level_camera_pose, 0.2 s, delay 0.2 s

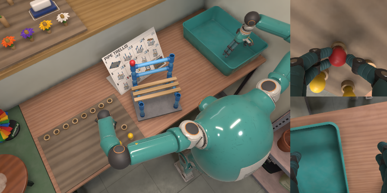R 525 995 866, 0 100 0, -88 0 -47, 126, tips 0 -75 146, 12 74 147, -12 74 147. L -234 1212 421, 0 100 -1, 42 1 91, 21, tips 0 19 144, 12 -18 145, -12 -20 146. Base. Camera 2093, -2 88 48, 100 3 0
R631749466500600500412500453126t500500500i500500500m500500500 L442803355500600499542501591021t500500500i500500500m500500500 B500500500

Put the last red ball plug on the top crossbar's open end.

L442793356500600499542501591006t500475488i500520492m500523491
